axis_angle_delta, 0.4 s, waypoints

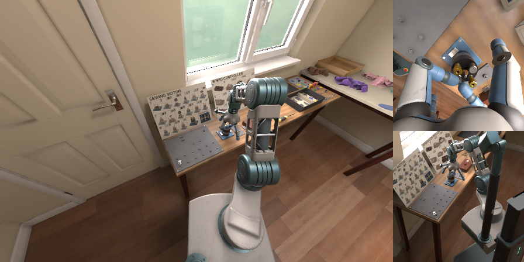R 603 -65 822, 1 -4 -100, 45 -89 4, 5, tips 0 -12 128, 99 0 155, 0 12 129, -98 0 155. Base. Head -1 50. Camera 17 162 1497, 64 -1 -77, -1 -100 0

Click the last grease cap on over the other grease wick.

position: 0.0 0.0 0.0; gripper: 0.8; thumb: 0.0 -0.3 0.0; index: 0.0 0.0 0.0; middle: 0.0 0.2 0.0; ring: -0.1 0.0 0.0
base: 0.0 0.0 0.0
